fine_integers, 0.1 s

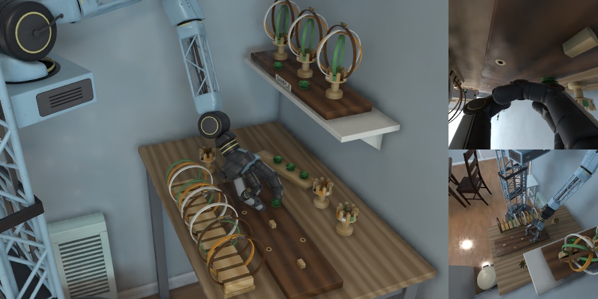R 537 -363 68, 4 -74 -67, 100 8 -3, 54, tips 0 -23 176, 30 -25 119, 0 55 178, -30 31 178. Base. Camera -367 -1114 949, 60 61 -51, 71 -70 0
53729,-36328,6805,16443,18094,-7577,5449,0,-2297,17556,3034,-2537,11891,0,5482,17776,-3034,3083,17811,0,0,0

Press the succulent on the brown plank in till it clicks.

53658,-36247,5693,16473,18185,-7612,5419,0,-2327,17532,3034,-2540,11926,0,5499,17809,-3034,3091,17813,3,0,0
